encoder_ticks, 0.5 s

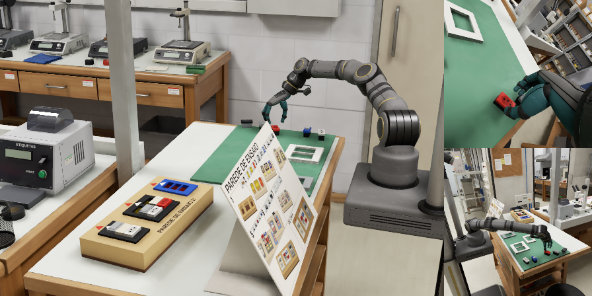R joints 71 69 55 48 -16 65 -71, 505 -355 64, 0 0 -100, 88 47 0, 37, tips 13 14 104, 18 64 105, 3 64 105. Torso joints 587. Base. Camera 20 1656 793, 30 -88 -38, -95 -32 0
2850,2838,2674,2595,1867,2785,1239,37,13,14,104,18,64,105,3,64,105,587,0,0,2048

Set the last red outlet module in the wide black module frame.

2845,2847,2674,2578,1867,2794,1231,37,13,14,104,18,64,105,3,64,105,587,0,0,2048
